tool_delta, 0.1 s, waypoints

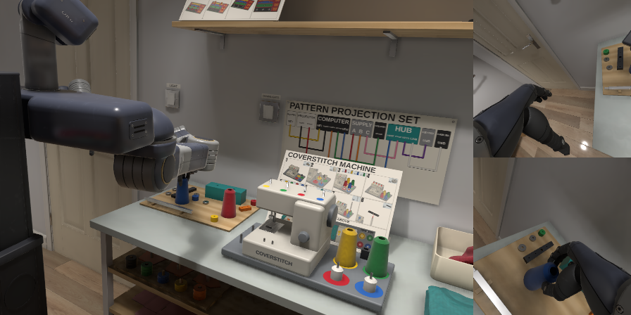R -189 477 1390, 0 100 0, 18 0 98, 39, tips 15 20 124, 24 74 125, 6 74 125, -10 41 65, -21 39 59. L -491 328 1256, 0 100 0, 18 0 -98, 96, tips 15 12 123, 21 -106 124, 4 -106 125, -13 -107 122, -28 -104 102. Base. Camera 579, 2 25 97, 100 -6 0

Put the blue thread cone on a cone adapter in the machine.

R500500501500500502481t502522495i499488498m500489497r500500495l500500497 L501500500500499500500 B501500500
